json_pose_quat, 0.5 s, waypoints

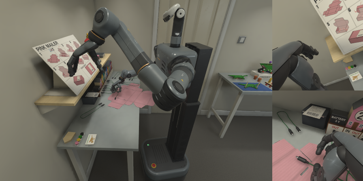R 452 -328 46, 2 47 -88, 98 -18 -7, 11, tips 17 27 107, 26 65 109, 6 44 75, -13 40 67. L 556 241 523, 0 0 -100, -100 0 0, 96, tips 17 13 122, 29 -106 123, 6 -107 125, -18 -107 121. Base. Camera 428 817 743, -13 -85 -51, -99 15 0
{"right": {"position": [0.452, -0.328, 0.046], "rotation": [0.180, -0.752, -0.614, -0.159], "gripper": 0.011, "thumb": [0.017, 0.027, 0.107], "index": [0.026, 0.065, 0.109], "middle": [0.006, 0.044, 0.075], "ring": [-0.013, 0.040, 0.067]}, "left": {"position": [0.556, 0.241, 0.523], "rotation": [0.000, -0.707, 0.707, 0.001], "gripper": 0.096, "thumb": [0.017, 0.013, 0.122], "index": [0.029, -0.106, 0.123], "middle": [0.006, -0.107, 0.125], "ring": [-0.018, -0.107, 0.121]}, "base": [0.000, 0.000, 0.000]}

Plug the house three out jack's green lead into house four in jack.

{"right": {"position": [0.464, -0.291, 0.001], "rotation": [0.180, -0.766, -0.596, -0.164], "gripper": 0.010, "index": [0.025, 0.065, 0.109], "middle": [0.006, 0.044, 0.074]}}
